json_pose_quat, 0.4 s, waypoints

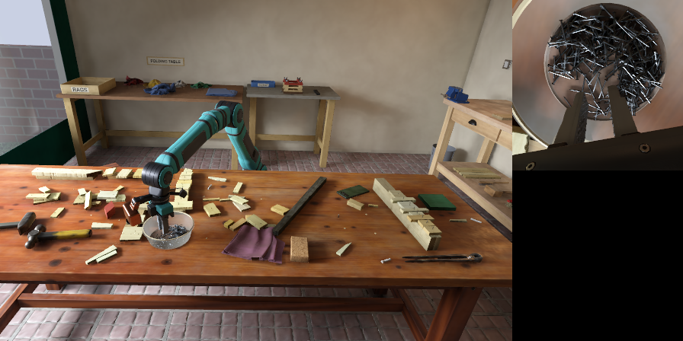R 897 -342 811, 0 0 -100, 77 64 0, 25. Base. Camera 1886 -17 1543, -90 1 -44, 0 100 4
{"arm": {"position": [0.897, -0.342, 0.811], "rotation": [0.002, -0.427, -0.904, 0.000], "gripper": 0.025}, "base": [0.000, 0.000, 0.000]}

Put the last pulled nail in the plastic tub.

{"arm": {"position": [0.814, -0.357, 0.866], "rotation": [-0.001, -0.485, -0.875, -0.001]}}
